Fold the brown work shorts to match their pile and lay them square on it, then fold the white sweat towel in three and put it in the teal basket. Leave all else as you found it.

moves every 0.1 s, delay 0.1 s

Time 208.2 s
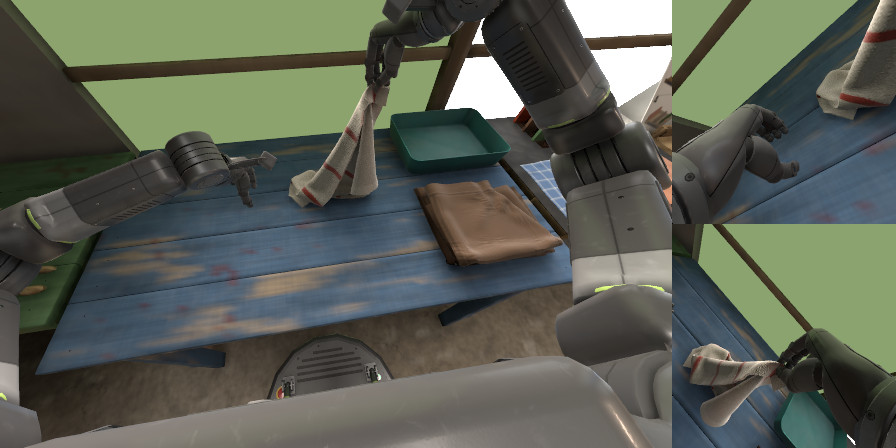C556 R525558370491598515451483585000t517546622i520560626m504555624r488551621l472553609e599557310 L450613347500600500514500401047t515484624i521422625m504422626r488421622l472420609e388570277 E492552

hold
hold
hold
hold
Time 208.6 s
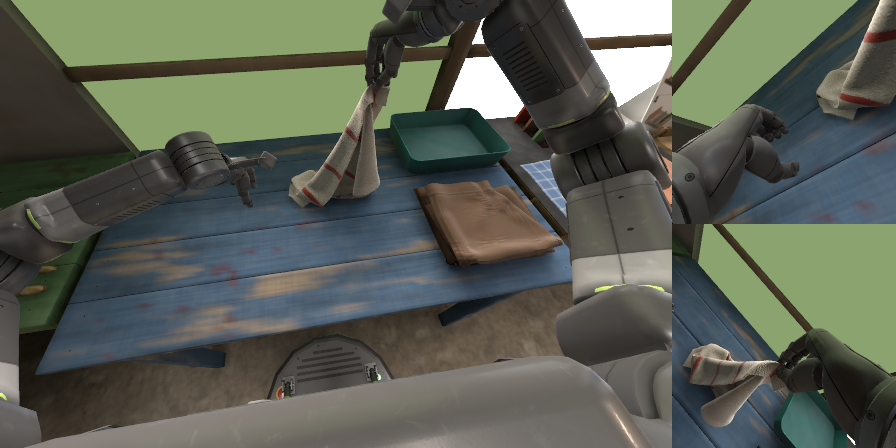C556 R525558370491598515451483585000t517546622i520560626m504555624r488551621l472553609e599557310 L450613347500600500514500401047t515484624i521422625m504422626r488421622l472420609e388570277 E492552

hold
hold
hold
hold
hold
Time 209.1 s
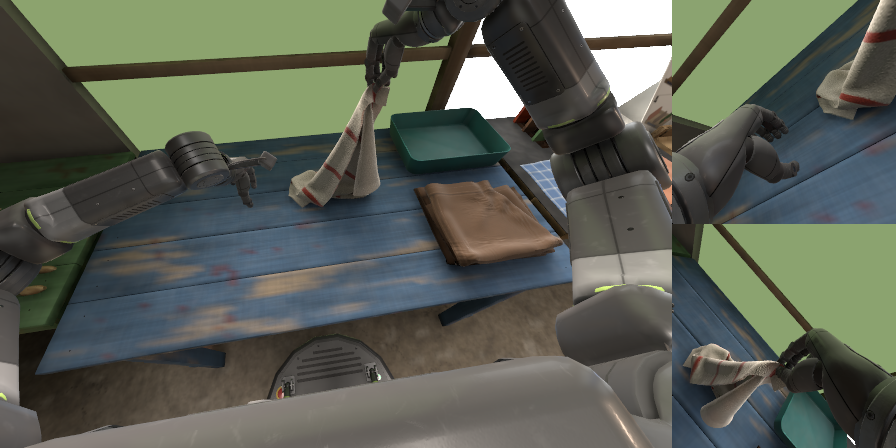C556 R525558370491598515451483585000t517546622i520560626m504555624r488551621l472553609e599557310 L450613347500600500514500401047t515484624i521422625m504422626r488421622l472420609e388570277 E492552

hold
hold
hold
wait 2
R503496501
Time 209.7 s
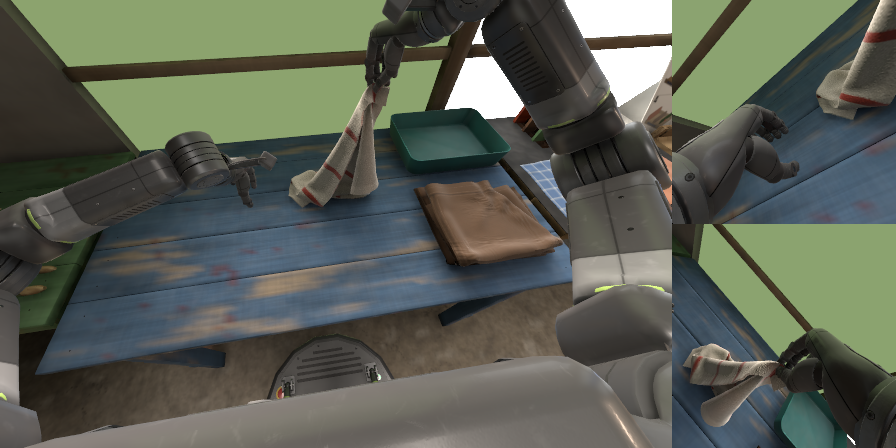C556 R525558370491598515451483585000t517546622i520560626m504555624r488551621l472553609e599557310 L450613347500600500514500401047t515484624i521422625m504422626r488421622l472420609e388570277 E492552

R506494502
R508492503
R508492504
R508492504
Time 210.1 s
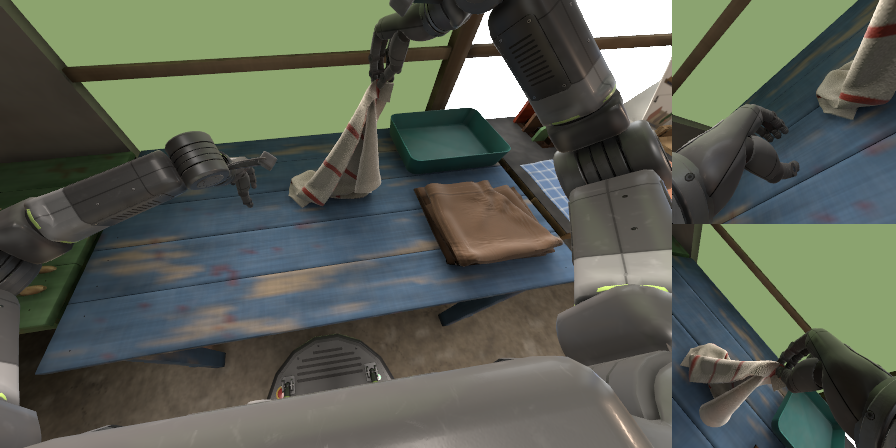C556 R527556371491598515451483585000t517546622i520560626m504555624r488551621l472553609e600557310 L450613347500600500514500401047t515484624i521422625m504422626r488421622l472420609e388570277 E492552

R509492504
R510492505
R511492505
R512493506
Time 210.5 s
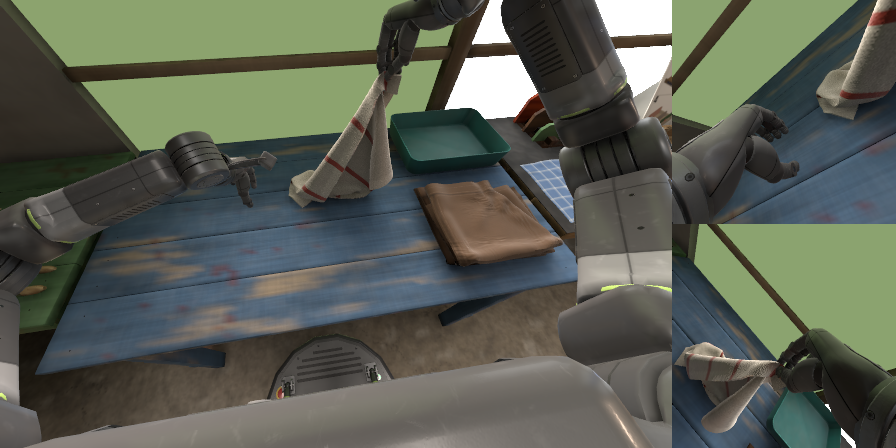C556 R531553374491598515451483585000t517546622i520560626m504555624r488551621l472553609e601555310 L450613347500600500514500401047t515484624i521422625m504422626r488421622l472420609e388570277 E492552

R513494506
R514495507
R515496507
R515498507
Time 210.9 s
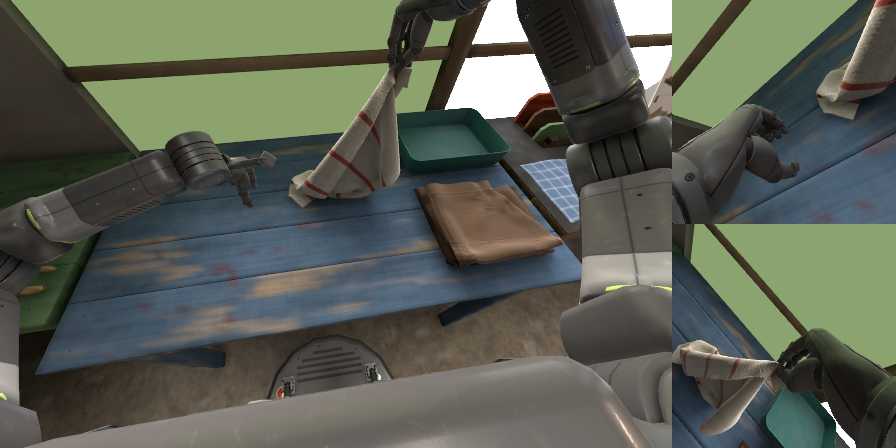C556 R536552377491599515450483585000t517546622i520560626m504555624r488551621l472553609e602554309 L450613347500600500514500401047t515484624i521422625m504422626r488421622l472420609e388570277 E492552

R515499507
R515499507
R514499507
R513500506
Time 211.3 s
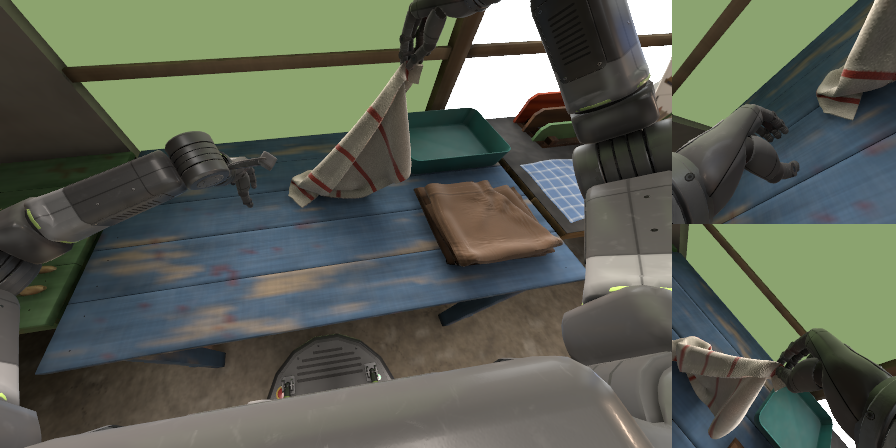C556 R542552380491598515451483585000t517546622i520560626m504555624r488551621l472553609e603555308 L450613347500600500514500401047t515484624i521422625m504422626r488421622l472420609e388570277 E492552

R512501506
R512501505
R511501505
R510501504
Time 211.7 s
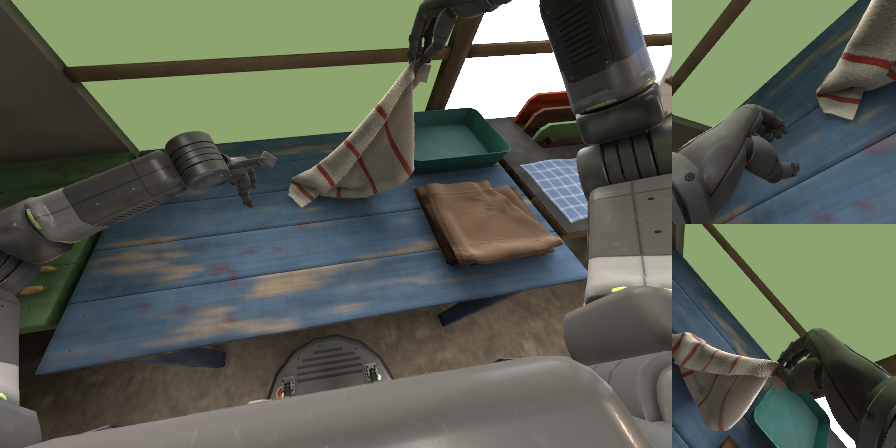C556 R547553383491598515451483585000t517546622i520560626m504555624r488551621l472553609e604555307 L450613347500600500514500401047t515484624i521422625m504422626r488421622l472420609e388570277 E492552

R509502504
R508502504
R507501503
R505500501
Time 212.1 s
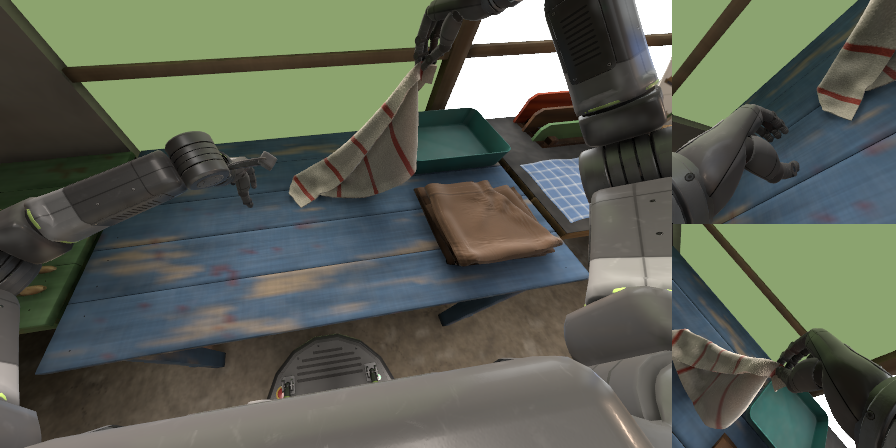C556 R551554385491599515450483585000t517546622i520560626m504555624r488551621l472553609e606556306 L450613347500600500514500401047t515484624i521422625m504422626r488421622l472420609e388570277 E492552

hold
hold
R499498499
hold
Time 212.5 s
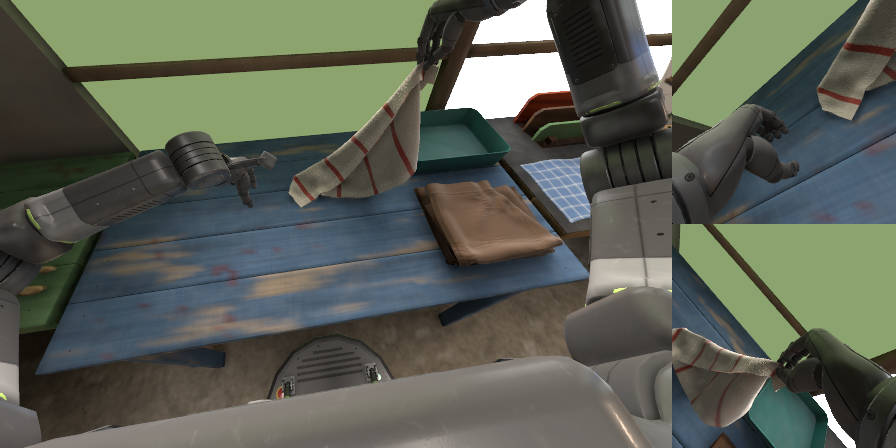C556 R552554385491598515451483585000t517546622i520560626m504555624r488551621l472553609e606556306 L450613347500600500514500401047t515484624i521422625m504422626r488421622l472420609e388570277 E492552

hold
hold
hold
hold
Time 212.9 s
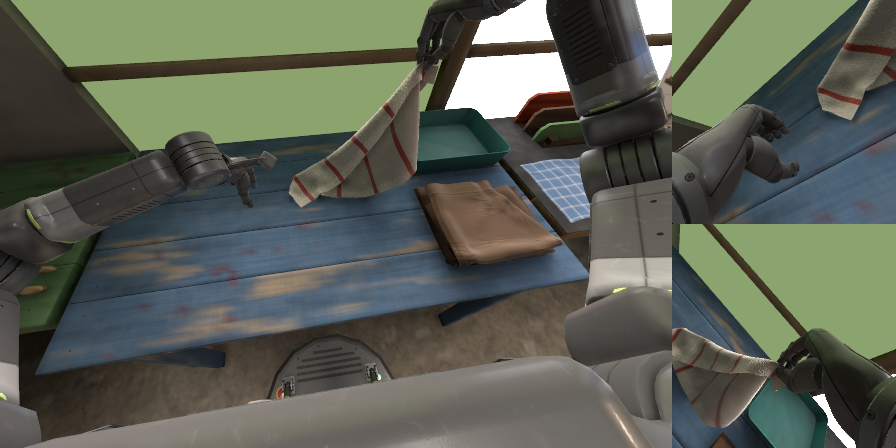C556 R552554385491598515451483585000t517546622i520560626m504555624r488551621l472553609e606556306 L450613347500600500514500401047t515484624i521422625m504422626r488421622l472420609e388570277 E492552

hold
hold
hold
hold
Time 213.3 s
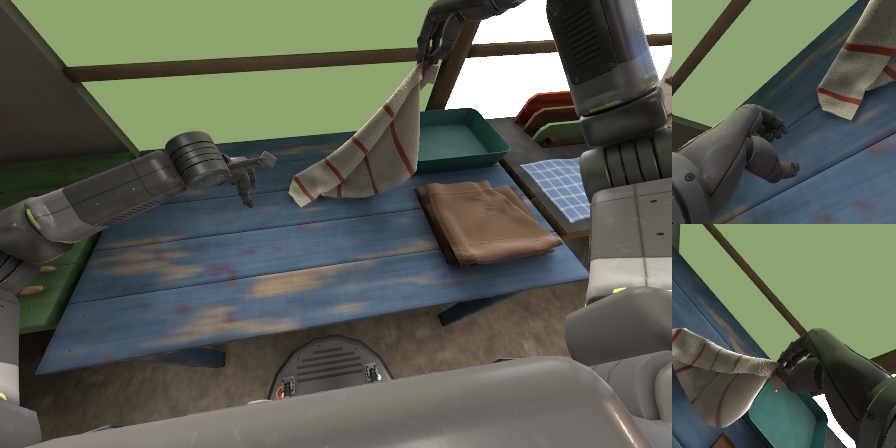C556 R552554385491598515451483585000t517546622i520560626m504555624r488551621l472553609e606556306 L450613347500600500514500401047t515484624i521422625m504422626r488421622l472420609e388570277 E492552

hold
hold
hold
hold
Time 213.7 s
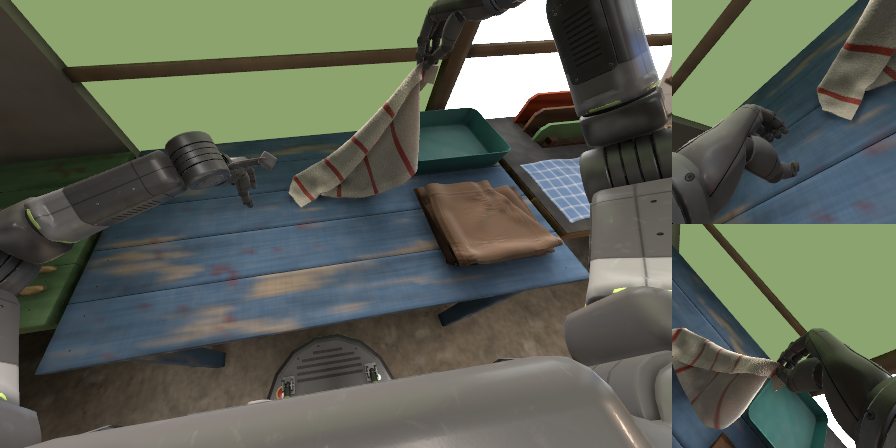C556 R552554385491598515451483585000t517546622i520560626m504555624r488551621l472553609e606556306 L450613347500600500514500401047t515484624i521422625m504422626r488421622l472420609e388570277 E492552

hold
hold
hold
hold
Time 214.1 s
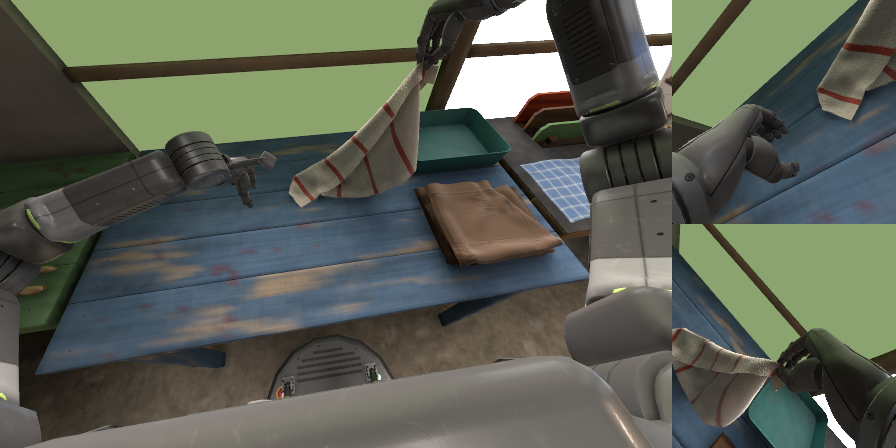C556 R552554385491598515451483585000t517546622i520560626m504555624r488551621l472553609e606556306 L450613347500600500514500401047t515484624i521422625m504422626r488421622l472420609e388570277 E492552

hold
hold
hold
hold
hold
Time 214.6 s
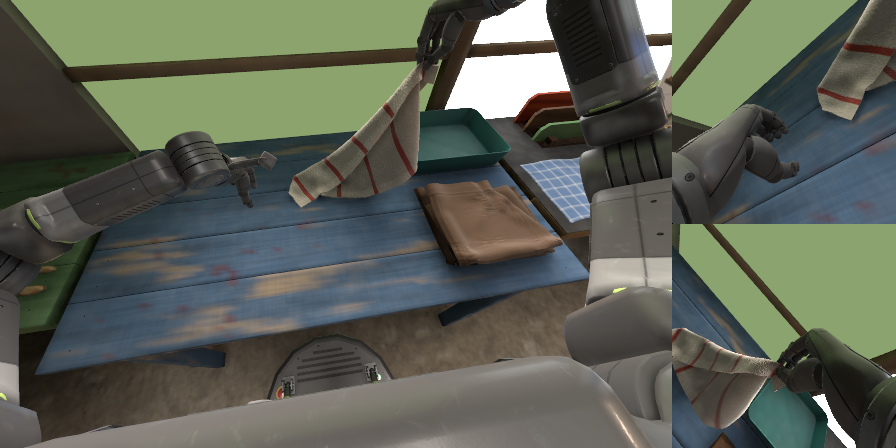C556 R552554385491598515451483585000t517546622i520560626m504555624r488551621l472553609e606556306 L450613347500600500514500401047t515484624i521422625m504422626r488421622l472420609e388570277 E492552

hold
L508502506500496500500t500499500i500501500m500501500r500501500
L516504512500493500500l500501500
L522506517500490500500t500495500i500503500m500502500
L523507518500489500500t499500500i500501500m500501500r500501500l500502500
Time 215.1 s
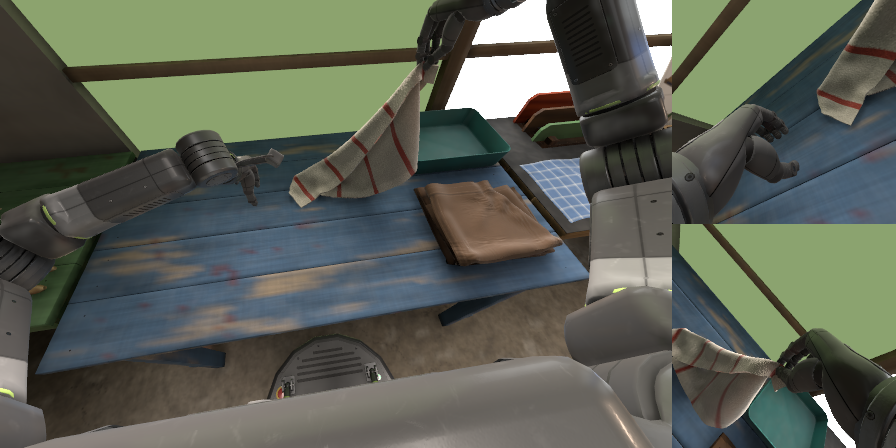C556 R552554385491598515451483585000t517546622i520560626m504555624r488551621l472553609e606556306 L453614350500600500519500402046t515484624i521423625m504423626r488422622l472420609e392571281 E492552

L525509519500488500500t499500500e534504525
L525510519501487501500t500499500i500501500m500501500r500502500
L525510520501485501500t500499500i500501500
L524512518501484500500r500502500l501502500
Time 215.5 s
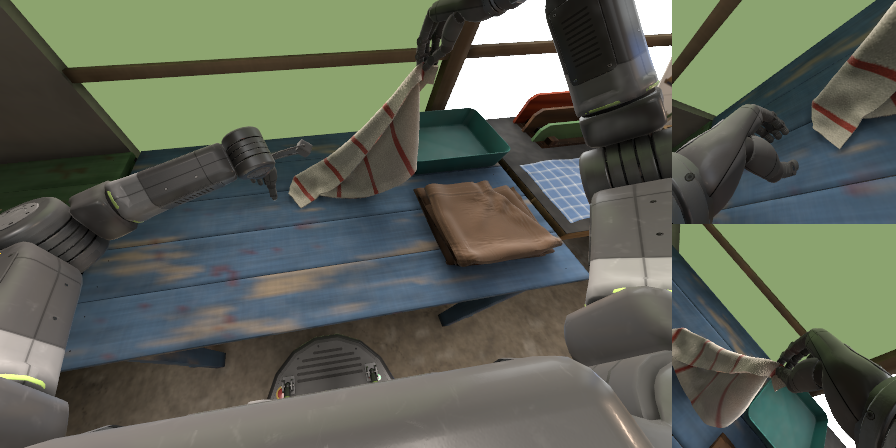C556 R552554385491598515451483585000t517546622i520560626m504555624r488551621l472553609e606556306 L463618358500600500535500406043t515482624i521424625m504424625r488423622l472422609e405573290 E492552

L522514516501483500500t500495500i500503500m500502500
L518515513501483500500t500499500i500501500m500501500l500501500
L513515508501487500500m500501500
L510515505501492500500
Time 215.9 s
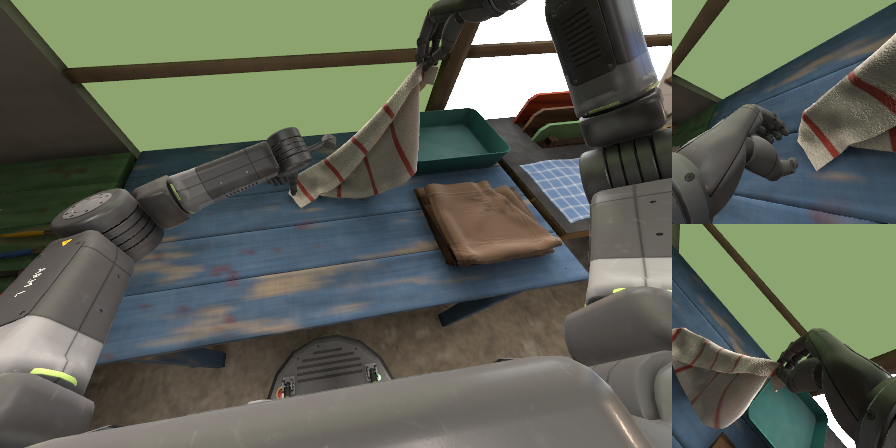C556 R552555385491598515451483585000t517546622i520560626m504555624r488551621l472553609e605556306 L472625365500600500557500418038t515479624i521426625m504426625r488425622l472423609e423578298 E492552

L506515503500496500500
L505514502
L503513501e506503501
L503511500
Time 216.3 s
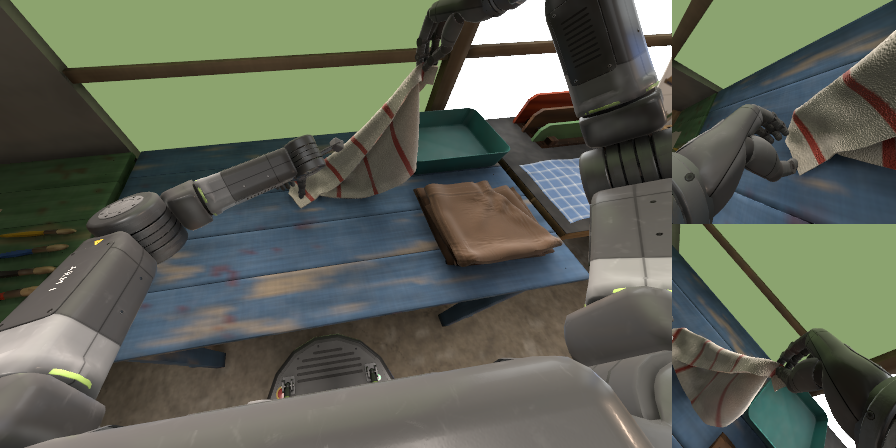C556 R552555385491598515451483585000t517546622i520560626m504555624r488551621l472553609e605556306 L475630367499600500562500421039t515480624i521426625m504426625r488425622l472423609e427580298 E492552

L501510500
L501509499
L500505499
hold
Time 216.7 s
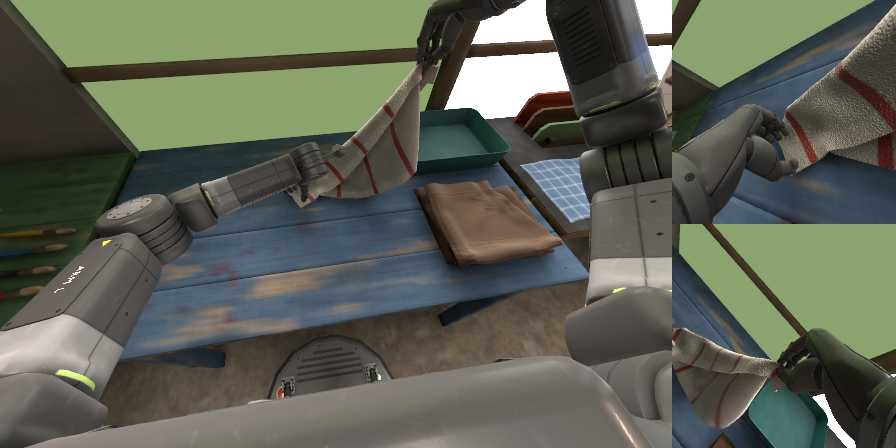C556 R552554385491598515451483585000t517546622i520560626m504555624r488551621l472553609e605556306 L476635367499600500562500421039t515480624i521426625m504426625r488425622l472423609e429581298 E492552

L499499499
hold
hold
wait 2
L498499499
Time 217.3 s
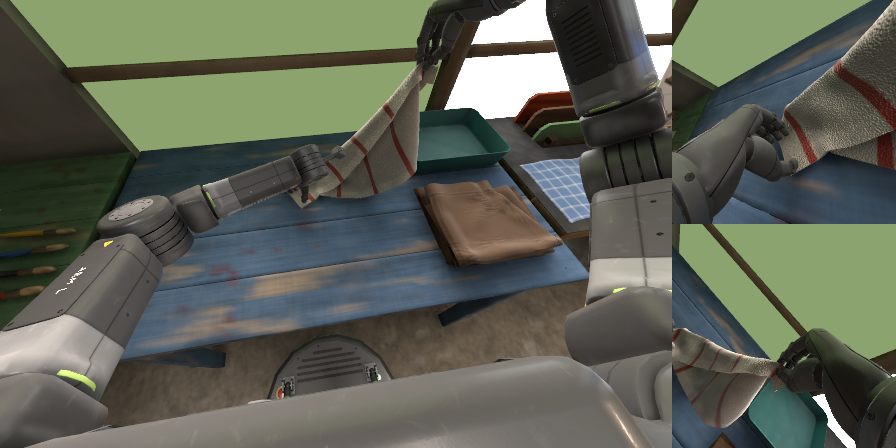C556 R552554385491598515451483585000t517546622i520560626m504555624r488551621l472553609e605556306 L476635367499600500562501421039t515480624i521426625m504426625r488425622l472423609e429582298 E492552

hold
hold
hold
hold
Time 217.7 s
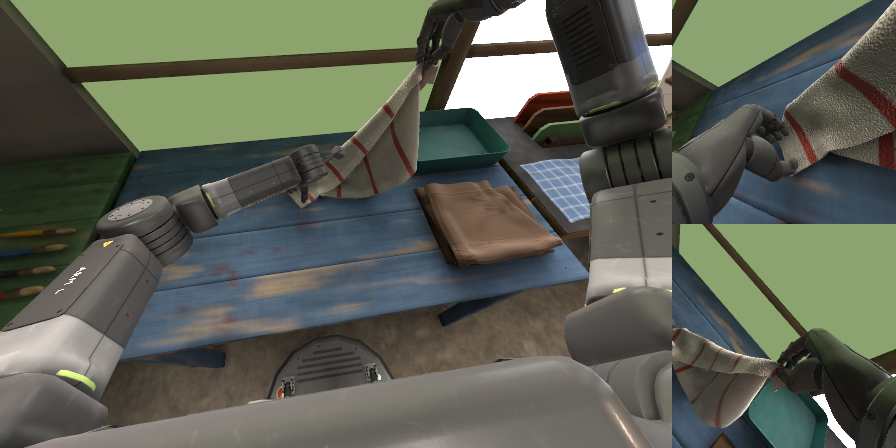C556 R552554385491598515451483585000t517546622i520560626m504555624r488551621l472553609e605556306 L476635367499600500562500421039t515480624i521426625m504426625r488425622l472423609e429582298 E492552

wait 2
L499500499
L499502499
L499503499
L500503499
L500503499
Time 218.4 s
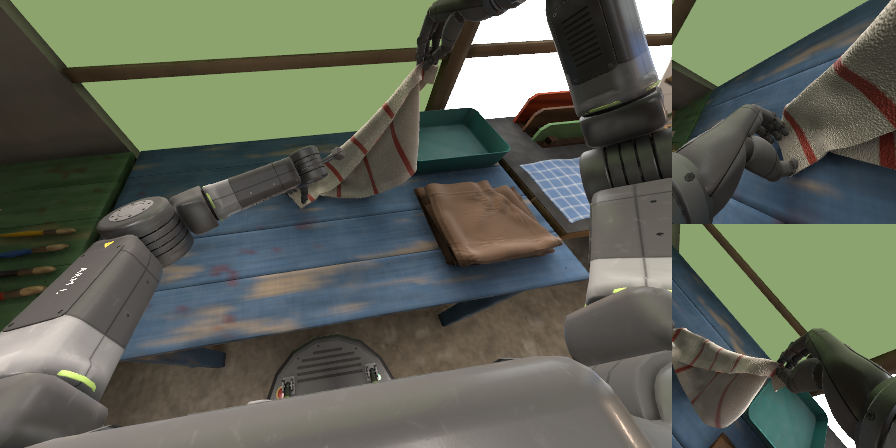C556 R552554385491598515451483585000t517546622i520560626m504555624r488551621l472553609e605556306 L476636367499600500562500421039t515480624i521426625m504426625r488425622l472423609e429582298 E492552

L499503499
hold
hold
hold
